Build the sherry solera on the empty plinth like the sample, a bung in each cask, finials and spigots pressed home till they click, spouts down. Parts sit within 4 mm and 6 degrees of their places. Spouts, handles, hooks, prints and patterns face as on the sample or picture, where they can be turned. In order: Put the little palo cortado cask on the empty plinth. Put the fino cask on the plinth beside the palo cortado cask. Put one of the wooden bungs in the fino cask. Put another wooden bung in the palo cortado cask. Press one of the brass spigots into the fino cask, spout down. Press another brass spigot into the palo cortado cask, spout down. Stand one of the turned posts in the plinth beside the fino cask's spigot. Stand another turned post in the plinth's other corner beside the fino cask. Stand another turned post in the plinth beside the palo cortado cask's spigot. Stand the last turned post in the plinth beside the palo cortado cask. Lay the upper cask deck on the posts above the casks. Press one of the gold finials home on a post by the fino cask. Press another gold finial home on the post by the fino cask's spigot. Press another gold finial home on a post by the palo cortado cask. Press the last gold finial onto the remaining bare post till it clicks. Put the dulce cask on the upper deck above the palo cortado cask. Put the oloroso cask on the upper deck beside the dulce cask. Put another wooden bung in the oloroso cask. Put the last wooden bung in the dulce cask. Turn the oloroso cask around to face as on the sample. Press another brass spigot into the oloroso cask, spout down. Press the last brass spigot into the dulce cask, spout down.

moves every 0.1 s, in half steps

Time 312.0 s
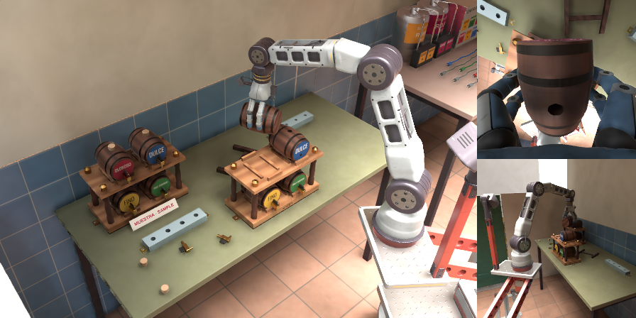C538 R522736614501600500543500591095t518444648i518555647m482555647r482444647e603660570

R477536430500542500500
R489548433499540502500
R504558443497536501500
R514562454498534499500
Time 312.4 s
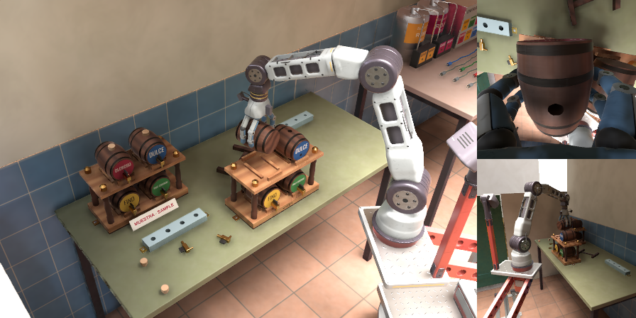C538 R520746602500600499565500576095t518444648i518555647m482555647r482444647e603660565

R521560468500530500500
R523554478500524500500
R518542489500516500500
R510532493500508500500
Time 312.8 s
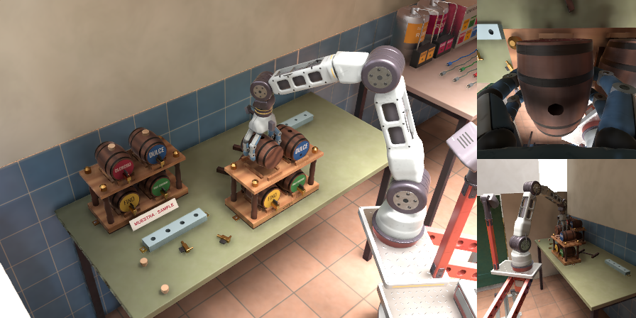C538 R524757598500600500576500565095t518444648i518555647m482555647r482444647e604659564

R503516497
hold
hold
R500500500500502500500
